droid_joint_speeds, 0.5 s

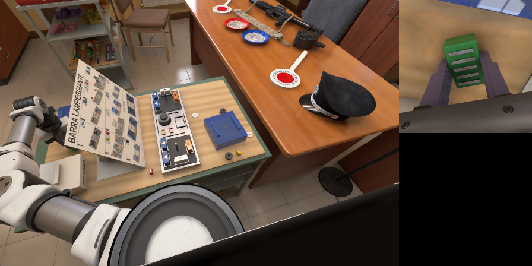R joints -66 81 95 54 94 81 -15, 754 419 33, -1 0 -100, 46 -89 0, 35. Torso joints 613. Base. Camera 239 -18 672, 54 -15 -83, -26 -97 0

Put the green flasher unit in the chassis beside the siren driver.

[-0.05, 0.21, -0.09, 0.13, -0.11, 0.20, -0.05, 1.00, 0.000, 0.000, 0.000, 0.000]
